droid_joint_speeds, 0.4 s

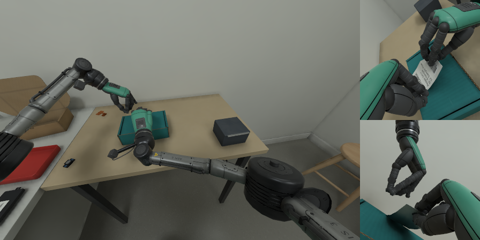R joints 72 -8 -92 75 -38 -61 97, 569 274 123, 80 33 -50, 44 24 86, 0, tips 15 42 123, 22 51 126, 4 53 125, -12 46 121, -27 49 109. L joints 77 52 -44 64 98 -90 -61, 593 353 135, -1 0 -100, -37 93 0, 0, tips 14 -39 124, 22 -48 125, 4 -50 125, -12 -51 122, -28 -90 109. Torso joints 195. Base. Head 10 29. Camera 172 15 452, 76 15 -63, 16 -99 -3

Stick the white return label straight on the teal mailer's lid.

[-0.17, 0.02, 0.00, -0.02, -0.20, 0.01, 0.05, 1.00, 0.000, 0.000, 0.000, 0.000, 0.000, 0.000, 0.000, 0.000, 0.000, 0.000, 0.000, 0.000, 0.000, 0.000, 0.000, 0.03, -0.11, -0.04, -0.06, -0.06, 0.06, 0.04, 1.00, -0.001, 0.000, -0.003, 0.000, 0.000, 0.000, 0.000, 0.000, 0.000, 0.000, 0.000, 0.000, 0.000, 0.000, 0.000, -0.001, 0.000, 0.000, 0.000, 0.00, 0.00]
